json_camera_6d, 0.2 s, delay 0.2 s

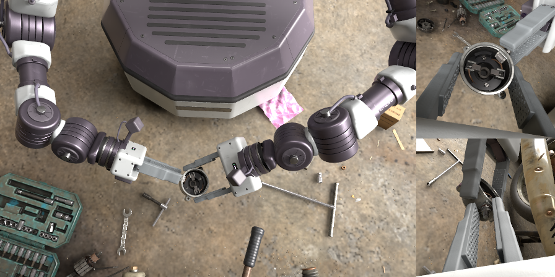R -57 82 747, 92 35 17, 9 23 -97, 19. L -34 97 756, -85 36 37, -34 -93 14, 59. Camera 943, 0 -30 -95
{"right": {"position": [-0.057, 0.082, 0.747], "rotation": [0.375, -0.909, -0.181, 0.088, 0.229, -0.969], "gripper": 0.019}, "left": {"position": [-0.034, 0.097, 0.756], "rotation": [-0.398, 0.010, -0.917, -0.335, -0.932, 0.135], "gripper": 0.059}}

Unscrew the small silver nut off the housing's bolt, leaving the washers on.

{"right": {"position": [-0.057, 0.082, 0.747], "rotation": [0.375, -0.910, -0.175, 0.088, 0.223, -0.971], "gripper": 0.000}, "left": {"position": [-0.034, 0.097, 0.756], "rotation": [-0.398, 0.010, -0.918, -0.335, -0.933, 0.135], "gripper": 0.049}}
